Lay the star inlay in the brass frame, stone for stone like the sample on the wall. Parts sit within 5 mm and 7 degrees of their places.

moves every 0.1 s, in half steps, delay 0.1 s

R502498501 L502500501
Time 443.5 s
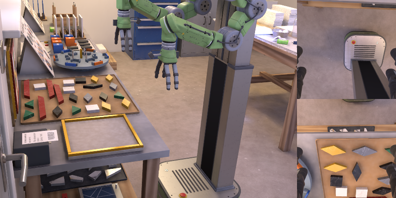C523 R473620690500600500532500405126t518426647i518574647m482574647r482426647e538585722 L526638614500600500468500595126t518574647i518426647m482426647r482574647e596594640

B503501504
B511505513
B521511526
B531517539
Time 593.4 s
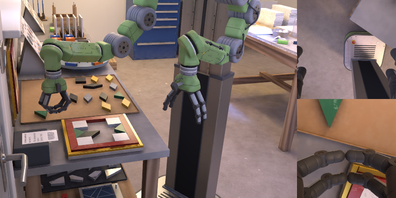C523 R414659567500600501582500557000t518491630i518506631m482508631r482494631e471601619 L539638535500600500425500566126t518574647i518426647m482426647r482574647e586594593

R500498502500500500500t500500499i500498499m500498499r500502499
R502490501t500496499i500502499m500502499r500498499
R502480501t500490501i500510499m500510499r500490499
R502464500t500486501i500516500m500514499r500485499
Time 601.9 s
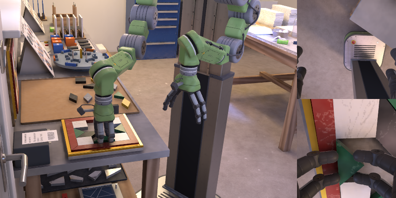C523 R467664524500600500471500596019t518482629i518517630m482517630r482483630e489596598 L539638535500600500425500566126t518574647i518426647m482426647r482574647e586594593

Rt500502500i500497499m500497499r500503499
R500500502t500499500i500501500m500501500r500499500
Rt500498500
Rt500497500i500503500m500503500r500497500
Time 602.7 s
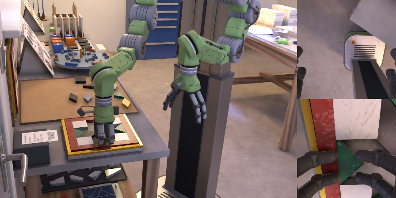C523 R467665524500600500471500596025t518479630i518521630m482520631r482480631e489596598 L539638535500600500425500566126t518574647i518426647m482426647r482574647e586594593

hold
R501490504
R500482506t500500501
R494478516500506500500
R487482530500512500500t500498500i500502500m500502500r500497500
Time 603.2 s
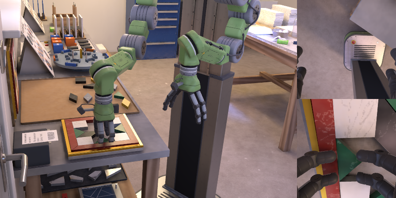C523 R467663524500600499471501596026t518479631i518521630m482521631r482479631e489596598 L539638535500600500425500566126t518574647i518426647m482426647r482574647e586594593

R478488549500518500500t500495500i500504500m500504500r500495500
R470496568500524500500i500504500m500504500
R464498584500532500500
R458500595502536500500
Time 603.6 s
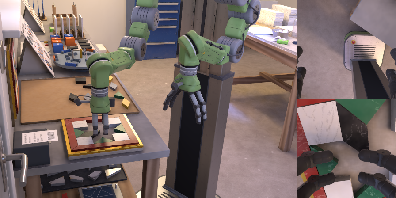C523 R462661535500600499486501599034t518475631i518524631m482524631r482475631e489601607 L539638535500600500425500566126t518574647i518426647m482426647r482574647e586594593

R456500600502536500500
R456500600502538500500
R455500598502538500500
R456500600502538500500
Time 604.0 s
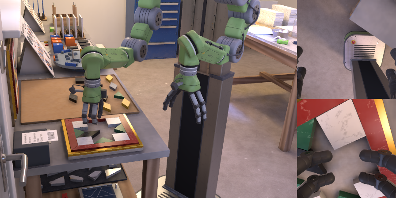C523 R452661556500600499514501599035t518474631i518525631m482525631r482475631e490606622 L539638535500600500425500566126t518574647i518426647m482426647r482574647e586594593

R456500600502538500500
R456502600502538501500
R455500598502538501500
R456500600502538500500
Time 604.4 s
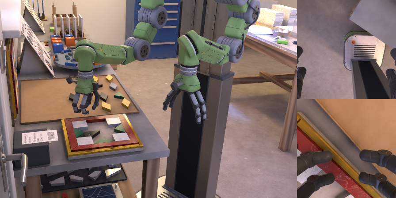C523 R443661577500600499541501591035t518474631i518525631m482525631r482474631e492609634 L539638535500600500425500566126t518574647i518426647m482426647r482574647e586594593

R456500600502538500500
R455500598502538501500
R455500598502538501500
R456500600502538500500
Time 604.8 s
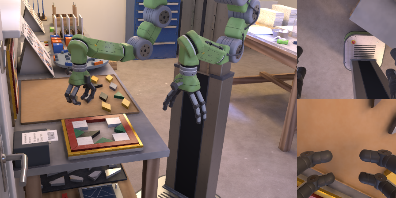C523 R433661598500600499565501576035t518474631i518525631m482525631r482474631e495610642 L539638535500600500425500566126t518574647i518426647m482426647r482574647e586594593

R455502598502538500500
R456504594502536501500
R463510582502532501500
R470518568502526501500
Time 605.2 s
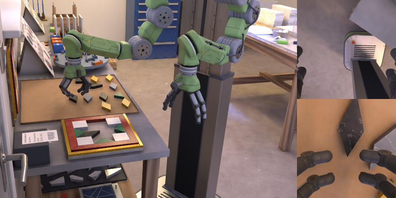C523 R423662621500600499584500554035t518474631i518525631m482525631r482474631e495610645 L539638535500600500425500566126t518574647i518426647m482426647r482574647e586594593

R479518547502518501500
R487512528502510501500
R495506514500504500500
hold
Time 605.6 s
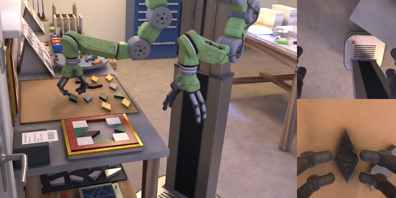C523 R419665628500600500589500546035t518474631i518525631m482525631r482474631e494611646 L539638535500600500425500566126t518574647i518426647m482426647r482574647e586594593

hold
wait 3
R504500499
hold
hold
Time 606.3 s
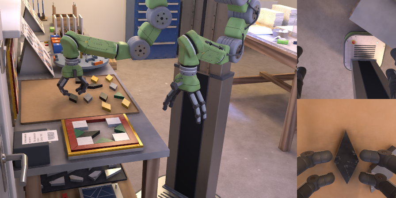C523 R420665627500600500589500546035t518474631i518525631m482525631r482474631e494611646 L539638535500600500425500566126t518574647i518426647m482426647r482574647e586594593

hold
R502506500
R502514500
R502516500
R502516500
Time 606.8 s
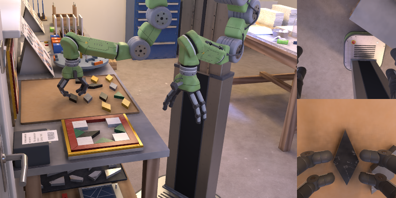C523 R420667627500600500589500546035t518474631i518525631m482525631r482474631e494611646 L539638535500600500425500566126t518574647i518426647m482426647r482574647e586594593

R502510500
R502504501
hold
hold
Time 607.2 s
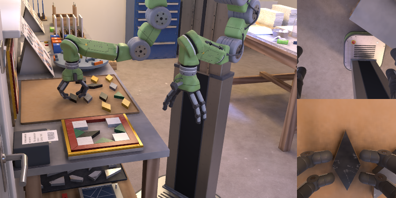C523 R420669627500600500589500546035t518474631i518525631m482525631r482474631e494612646 L539638535500600500425500566126t518574647i518426647m482426647r482574647e586594593

Rt500505500i500497500m500497500r500503500
Rt500507500i500495500m500495500r500505500
Rm500495500r500505500
Ri500495500m500495500r500505500
Rt500497500i500495500m500495500r500505500
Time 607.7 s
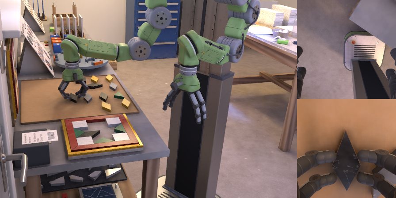C523 R420669627500600500589500546024t518480631i518521631m482521631r482479631e494612646 L539638535500600500425500566126t518574647i518426647m482426647r482574647e586594593

Ri500499500m500499500r500505500
Rt500499499i500498499m500497499r500503499
Rt500504498i500493496m500493496r500508496
Rt500508496i500488493m500488493r500512493
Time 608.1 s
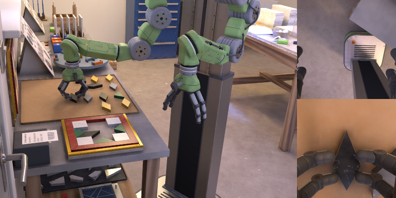C523 R420669627500600500589500546026t518478631i518520631m482520631r482480631e494612646 L539638535500600500425500566126t518574647i518426647m482426647r482574647e586594593

Rt500507497i500487494m500487493r500514493
Rt500506497i500489494m500489494r500512494
R500492500
R500482500m500488494
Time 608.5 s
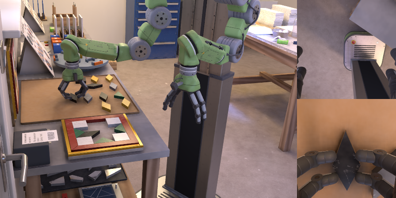C523 R420669627500600500589500546024t518480630i518520631m482520631r482480631e494612646 L539638535500600500425500566126t518574647i518426647m482426647r482574647e586594593

R501466498i500488494
R504454493
R512456481500498500500t500507497i500487494m500487494r500513493
R520468464500496500500r500514493
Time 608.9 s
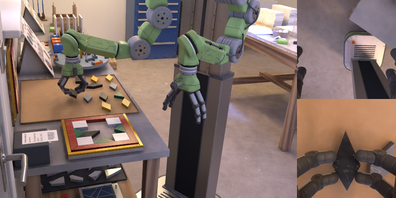C523 R420662626500600500589500546024t518480630i518520630m482519631r482480631e494610646 L539638535500600500425500566126t518574647i518426647m482426647r482574647e586594593

R529482443500494500500
R534492423500494500500
R539498411500494500500
R542498407500492500500
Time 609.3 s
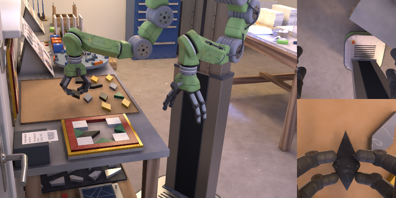C523 R426659612500600500587500549024t519480630i518520631m482519631r482480631e495610645 L539638535500600500425500566126t518574647i518426647m482426647r482574647e586594593

R545498404500492500500
R545500404498492499500
R546500406498492499500
R544498404498490499500
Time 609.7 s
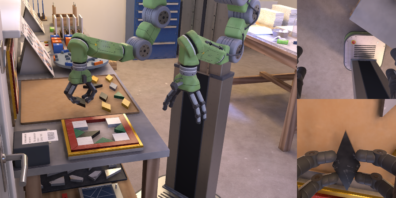C523 R436659592500600501584500555024t519480630i518520631m482519631r482480631e494610641 L539638535500600500425500566126t518574647i518426647m482426647r482574647e586594593

R544498404498490500500
R545498404498492500500
R545498404498492499500
R543498409498492499500
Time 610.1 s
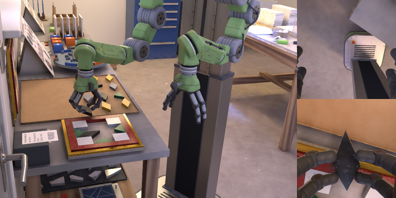C523 R445659571499600501580500560024t519480630i518520631m482519631r482480631e491609633 L539638535500600500425500566126t518574647i518426647m482426647r482574647e586594593

R536502423498492500500
R530506439498494500500
R520508458
R511508477498498499500
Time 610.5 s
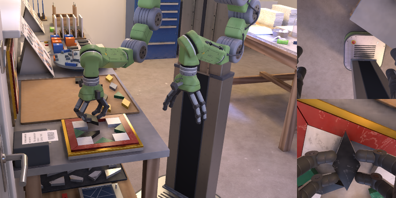C523 R452660554499600501577500564024t519480630i518520631m482519631r482480631e489607621 L539638535500600500425500566126t518574647i518426647m482426647r482574647e586594593

R506504490
hold
hold
hold
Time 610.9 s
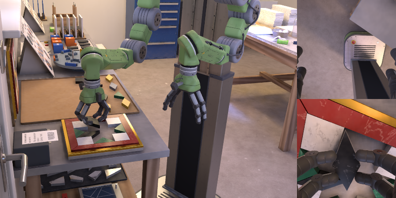C523 R453661553500600500576500564024t519480630i518520631m482519631r482480631e489607620 L539638535500600500425500566126t518574647i518426647m482426647r482574647e586594593

hold
hold
R499500502
hold
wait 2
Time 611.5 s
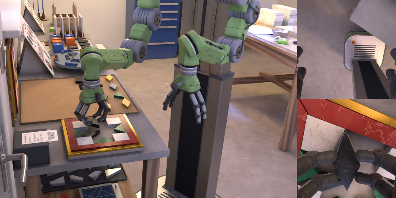C523 R453661553500600500576500564024t519480630i518520631m482519631r482480631e489607621 L539638535500600500425500566126t518574647i518426647m482426647r482574647e586594593

R502500501
R502502501502498500500
R502506501
R500508500
R500512502
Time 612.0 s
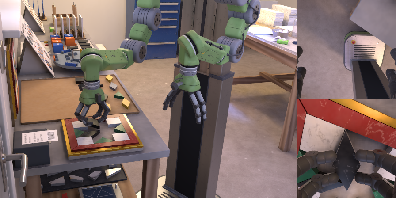C523 R453662553500600501576499565024t519480630i518520631m482519631r482480631e489607620 L539638535500600500425500566126t518574647i518426647m482426647r482574647e586594593

R500512502
R500510502
R500506502t500505497i500490495m500490496r500510495
Rt500502499i500496499m500497499r500504499
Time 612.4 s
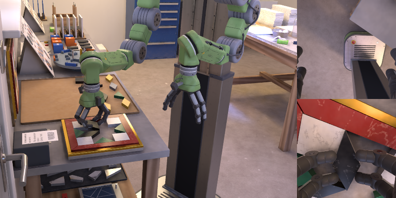C523 R453665553500600501576499565024t519480630i518520631m482519631r482480631e489608620 L539638535500600500425500566126t518574647i518426647m482426647r482574647e586594593

Rt500499500i500501500m500501500r500499500
Rt500498500
R502498501t500497500i500503500m500503500r500497500
Rt500497500i500504500m500504500r500496500
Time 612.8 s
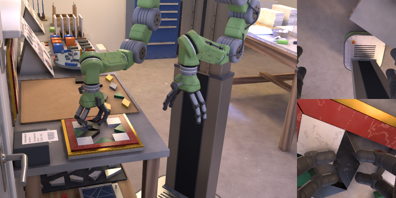C523 R453665553500600501576499565026t519479630i518520631m482520631r482480631e489608620 L539638535500600500425500566126t518574647i518426647m482426647r482574647e586594593

hold
hold
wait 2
R500490502
R499482504500502500500
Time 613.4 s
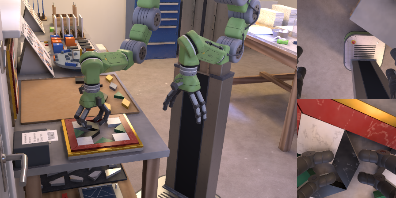C523 R453665553500600501576499565032t519476630i518524631m482524631r482476631e489608620 L539638535500600500425500566126t518574647i518426647m482426647r482574647e586594593

R498480517500508500500
R496484534500516500500t500498501i500502500m500502500r500499500
R494490555500526500500
R492496574500536500500r500499499
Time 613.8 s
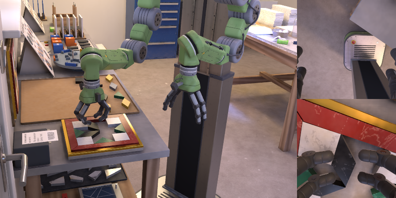C523 R452662556500600500580500560032t519476630i518524631m482524631r482476631e490608623 L539638535500600500425500566126t518574647i518426647m482426647r482574647e586594593

R488498592500544500500
R486500605500550502500
R485500609500552502500
R487500609502554500500
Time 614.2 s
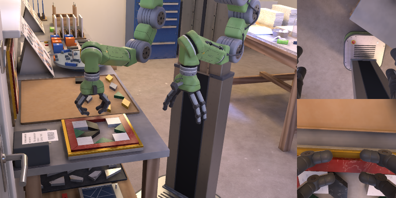C523 R450661574500600500594500533035t519474631i518526631m482526631r482475630e495611636 L539638535500600500425500566126t518574647i518426647m482426647r482574647e586594593

R487500609502554500500
R485502609502554500500
R485502609502554500500
R485500609502554500500
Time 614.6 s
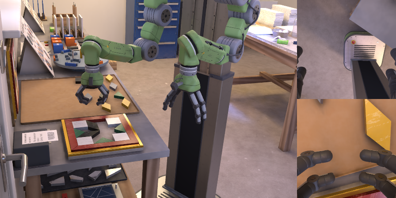C523 R447661597500600499600500494035t519474631i518526631m482526631r482475630e503613648 L539638535500600500425500566126t518574647i518426647m482426647r482574647e586594593

R485500609502552501500
R485500611502554501500
R487502609502554500500
R487502609502554500500
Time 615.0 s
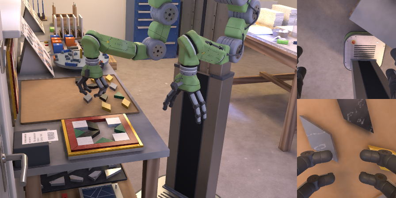C523 R443661621500600499590500456035t519474631i518526631m482526631r482475630e513612652 L539638535500600500425500566126t518574647i518426647m482426647r482574647e586594593

R485500609502554500500
R485500609502552500500
R484502607502552501500
R484504605504552501500
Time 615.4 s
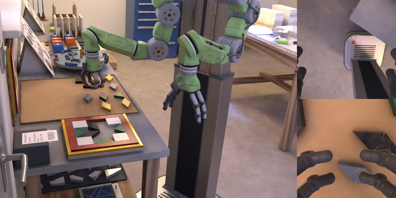C523 R441661644500600499566499424035t519474631i518526631m482526631r482475630e516612649 L539638535500600500425500566126t518574647i518426647m482426647r482574647e586594593

R487510592504544499500
R488516575502536500500
R491518552502526500500
R494514533502516500500
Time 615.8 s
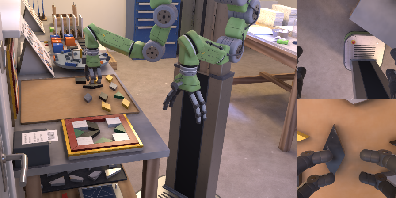C523 R438663663500600499537499407035t519474631i518526631m482526631r482475630e512613647 L539638535500600500425500566126t518574647i518426647m482426647r482574647e586594593

R498506515
hold
R502500500
hold
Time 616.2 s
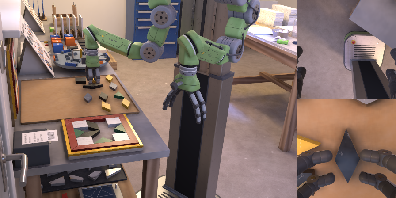C523 R437665667500600500531500405035t519474631i518526631m482526631r482475630e510614647 L539638535500600500425500566126t518574647i518426647m482426647r482574647e586594593

hold
hold
hold
R502500500
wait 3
R500508500
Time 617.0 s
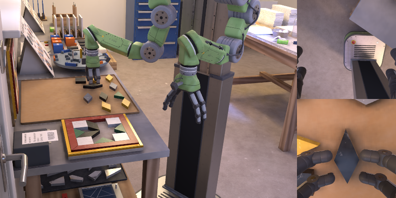C523 R437665667500600500531500405035t519474631i518526631m482526631r482475630e510614647 L539638535500600500425500566126t518574647i518426647m482426647r482574647e586594593

R501516498
R501516498
R500514500
R500510500
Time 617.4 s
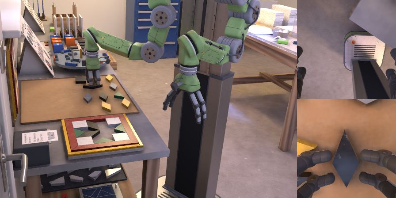C523 R437668667500600500531500405035t519474631i518526631m482526631r482475630e511614647 L539638535500600500425500566126t518574647i518426647m482426647r482574647e586594593

R500504500
hold
hold
Rt500504499i500497499m500497499r500503500
Rt500506499i500495499m500494499r500505500
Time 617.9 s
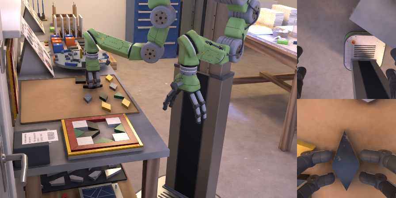C523 R437669667500600500531500405035t519474631i518526631m482526631r482475630e511614647 L539638535500600500425500566126t518574647i518426647m482426647r482574647e586594593

Ri500495500
Rt500503500i500495500m500495500r500505500
Rt500497500i500495500m500495500r500505500
Ri500495500m500495500r500505500
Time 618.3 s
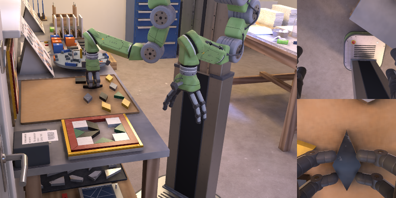C523 R437669667500600500531500405025t519480630i518520631m482520630r482480630e511614647 L539638535500600500425500566126t518574647i518426647m482426647r482574647e586594593

Rt500499500i500498499m500498499r500503499
Rt500505498i500493496m500493496r500508496
Rt500508496i500489493m500489493r500513493
Rt500507497i500488494m500488494r500514493
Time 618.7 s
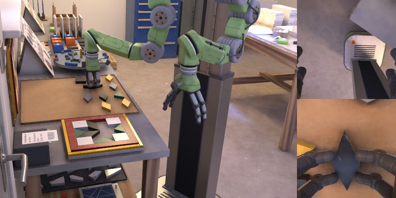C523 R437669667500600500531500405024t519479630i518519631m482519631r482480631e511614647 L539638535500600500425500566126t518574647i518426647m482426647r482574647e586594593

hold
R502492501m500488494
R502480500
R501464496
R501454489500498500500
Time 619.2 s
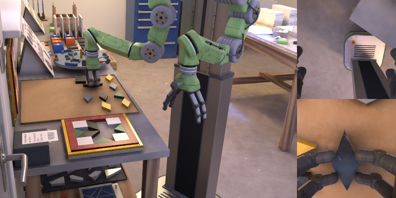C523 R437666667500600500531500405024t519479630i518519631m482519631r482480631e511614647 L539638535500600500425500566126t518574647i518426647m482426647r482574647e586594593

R504460474500496500500
R505472453500496500500
R509486430500494500500
R510494411500492500500
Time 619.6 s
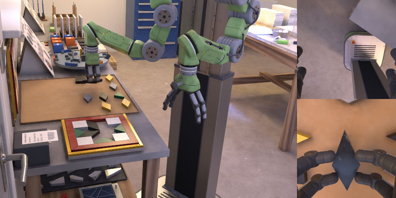C523 R438659659500600501533501406024t519479630i518519631m482519631r482480631e512612647 L539638535500600500425500566126t518574647i518426647m482426647r482574647e586594593

R511500398498490500500
R514500393498490500500
R520500394498490499500
R526498394498490499500
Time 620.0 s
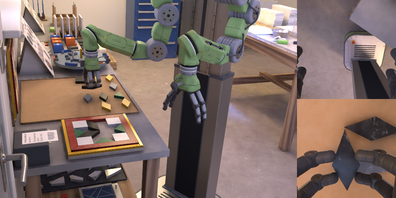C523 R440659638500600501540501408024t519479630i518519631m482519631r482480631e514613650 L539638535500600500425500566126t518574647i518426647m482426647r482574647e586594593

R535498394498490500500
R542500396498490500500
R546500397498490499500
R546498399498490499500
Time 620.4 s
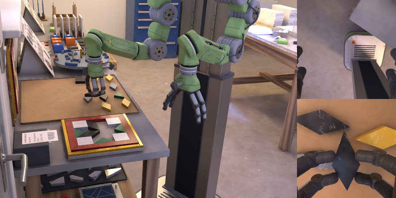C523 R448659615499600501546502411024t519479630i518519631m482519631r482480631e513613653 L539638535500600500425500566126t518574647i518426647m482426647r482574647e586594593

R544500400498490499500
R542500398498490499500
R542498396498490499500
R539498395498490499500
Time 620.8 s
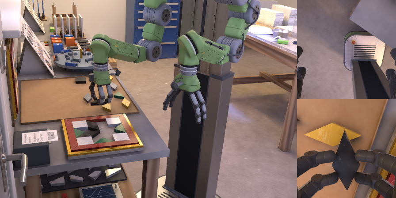C523 R457659594500600501553501415024t519479630i518519631m482519631r482480631e506614651 L539638535500600500425500566126t518574647i518426647m482426647r482574647e586594593

R537498395498490499500
R535498396498490499500
R533498396498490499500
R532498399498490500500
